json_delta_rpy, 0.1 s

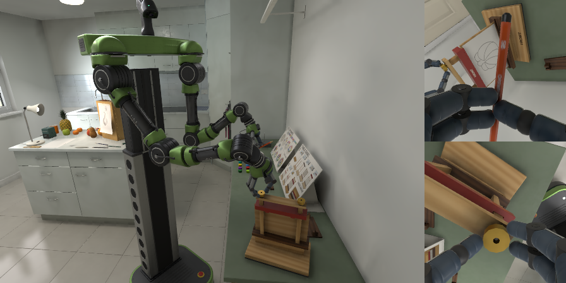R 649 58 1127, -8 20 -98, -55 -83 -12, 24, tips 0 -21 145, 12 20 147, -12 21 146. L 467 301 1193, 58 -43 -69, 10 88 -47, 0, tips 0 7 128, 12 -7 130, -12 -7 130. Base. Camera 1092 -660 1618, -67 67 -32, 72 70 -3

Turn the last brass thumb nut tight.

{"right": {"position": {"x": -0.3, "y": -0.3, "z": -0.5}, "rotation": {"roll": 0.8, "pitch": -2.4, "yaw": 10.5}, "grip": 0.22}}
